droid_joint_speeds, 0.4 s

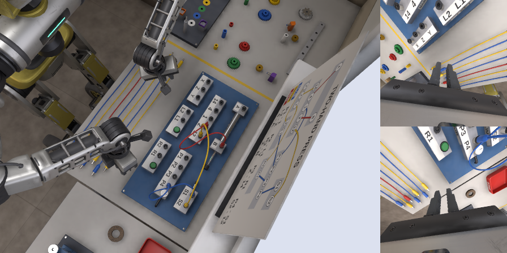R joints 109 42 -115 111 90 -82 -3, 430 -202 123, 9 -18 -98, 93 -33 15, 16. L joints 112 24 -119 117 90 -82 38, 385 134 107, 15 32 -94, -74 -59 -32, 15. Torso joints 338. Base. Camera 649 -335 1163, -10 32 -94, 86 50 8

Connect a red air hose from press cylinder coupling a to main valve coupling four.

[0.06, -0.34, -0.15, 0.27, 0.09, -0.34, 0.28, 0.86, 0.00, -0.04, -0.12, 0.15, 0.14, -0.27, -0.41, 0.87, -0.004, 0.000, 0.000, 0.000]
